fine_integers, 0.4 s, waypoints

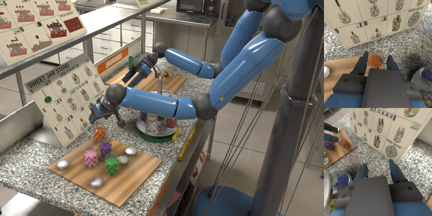R 639 -118 1004, 63 44 -64, 57 -82 0, 62. L 702 164 969, 46 -45 -76, -70 -71 -1, 55. Base. Camera 359 1175 1623, 7 -87 -50, -99 -11 4
63867,-11842,100446,-25192,-7879,-11745,6173,70164,16429,96917,25246,-10415,9315,5495,0,0,0

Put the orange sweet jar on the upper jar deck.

63891,-11828,100407,-25198,-7879,-11745,6173,70266,16526,94329,25245,-10414,9314,5495,2,3,0
